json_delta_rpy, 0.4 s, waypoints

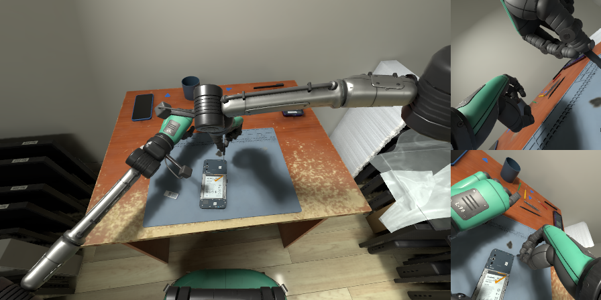R 477 11 847, -10 -5 -99, 97 -21 -8, 0, tips 13 38 125, 21 48 122, 4 53 122, -9 33 67, -19 34 62. L 590 99 824, 73 -26 -63, -52 38 -76, 10, tips 17 -29 107, 18 -65 108, 6 -43 74, -10 -40 66, -21 -40 60. Base. Head 0 44. Camera 148 1 1259, 60 0 -80, 0 -100 0

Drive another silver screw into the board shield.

{"right": {"position": {"x": 0.4, "y": -0.5, "z": -1.1}, "rotation": {"roll": -0.1, "pitch": 0.0, "yaw": -2.4}, "thumb": {"thumb_x": -2.3, "thumb_y": 8.2, "thumb_z": -2.8}, "index": {"index_x": -0.4, "index_y": -1.5, "index_z": -0.4}, "middle": {"middle_x": 0.5, "middle_y": -4.5, "middle_z": -2.1}, "ring": {"ring_x": -0.2, "ring_y": -0.1, "ring_z": -0.5}, "little": {"little_x": 0.9, "little_y": 0.1, "little_z": 0.4}}, "left": {"position": {"x": 0.2, "y": -0.1, "z": 0.0}, "thumb": {"thumb_x": 0.0, "thumb_y": 0.5, "thumb_z": 0.3}, "index": {"index_x": 0.1, "index_y": 0.6, "index_z": -0.1}, "middle": {"middle_x": -0.1, "middle_y": -0.1, "middle_z": 0.2}, "ring": {"ring_x": -0.1, "ring_y": -0.4, "ring_z": -0.7}, "little": {"little_x": 0.2, "little_y": 0.0, "little_z": 0.2}}, "base": {"forward": 0.0, "left": 0.1, "turn_left": 0.0}, "head": {"pan": 0.1, "tilt": 0.0}}
